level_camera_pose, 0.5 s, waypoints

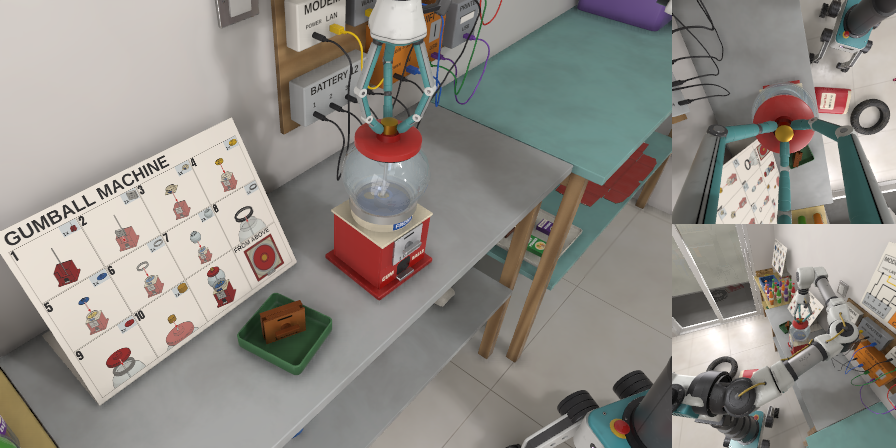R 87 488 770, 0 100 0, 6 0 -100, 25, tips 0 -18 198, 17 9 200, -16 11 199. Base. Camera 802, 0 68 74, 100 0 0
R522622442500600500506500400025t500500500i500500500m500500500 B500500500

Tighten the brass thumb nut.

R522622442500600500506500400042t500490501i507504500m492503500
